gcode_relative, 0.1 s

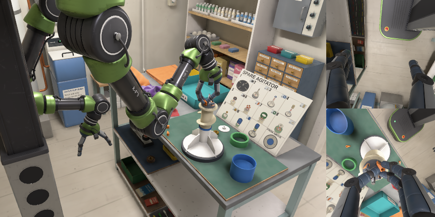R 565 -57 1137, -6 4 -100, -84 54 7, 0, tips 0 -9 145, 12 9 147, -12 3 146. L 152 221 844, 10 0 -99, -99 0 -10, 126, tips 0 75 145, 12 -74 147, -12 -74 147. Base. Camera -85 -790 1645, 45 74 -50, 86 -50 3

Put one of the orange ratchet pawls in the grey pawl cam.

T1 G91 G1 X0.0 Y0.0 Z0.0 A0.0 B0.0 C0.0 S5.5
T1 M100 (thumb) 0.0 -1.5 0.4
T1 M100 (index) 0.0 1.5 0.1
T1 M100 (middle) 0.0 1.7 0.2
